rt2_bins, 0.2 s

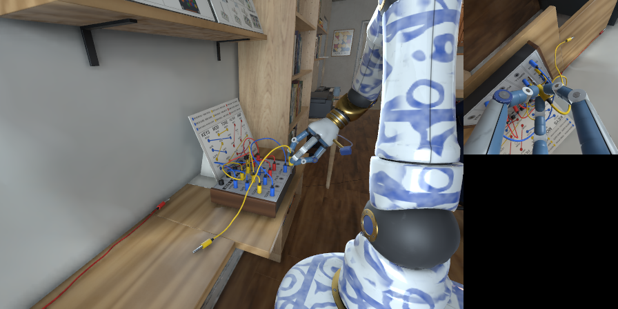R 316 -259 176, 57 42 -71, 58 40 71, 11, tips 0 -12 145, 14 6 146, -13 6 146. Base. Camera 120 356 459, 53 -76 -39, -83 -56 -4

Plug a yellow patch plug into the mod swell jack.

0 150 119 116 122 120 124 255 128 128 128 128 128 128 128 128 128 128 128 128
